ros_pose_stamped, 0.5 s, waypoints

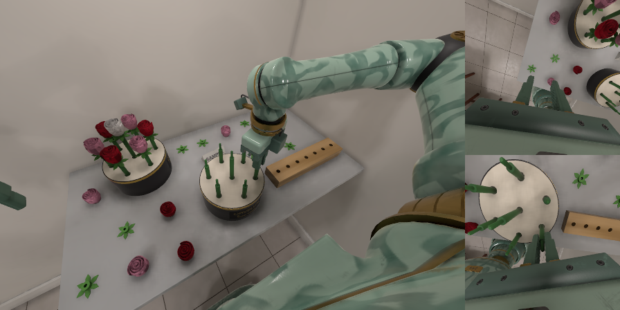R 372 -232 156, 1 1 -100, 38 -93 0, 11. L 410 210 274, 6 1 -100, 13 -99 0, 34. Base. Camera 160 -37 509, 57 -31 -76, -48 -88 0
right_pose: {position: {x: 0.3722, y: -0.2319, z: 0.1560}, orientation: {x: -0.981, y: -0.193, z: -0.003, w: 0.003}}
right_gripper: {position: 0.0110}
left_pose: {position: {x: 0.4102, y: 0.2098, z: 0.2743}, orientation: {x: -0.997, y: -0.064, z: -0.032, w: 0.004}}
left_gripper: {position: 0.0344}
base: {forward: 0.0000, left: 0.0000, turn_left: 0.000}

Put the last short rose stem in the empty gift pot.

right_pose: {position: {x: 0.3725, y: -0.2329, z: 0.1328}, orientation: {x: -0.981, y: -0.192, z: -0.005, w: -0.001}}
right_gripper: {position: 0.0078}
left_pose: {position: {x: 0.4102, y: 0.2096, z: 0.2743}, orientation: {x: -0.997, y: -0.064, z: -0.032, w: 0.004}}
base: {forward: 0.0002, left: -0.0001, turn_left: 0.000}
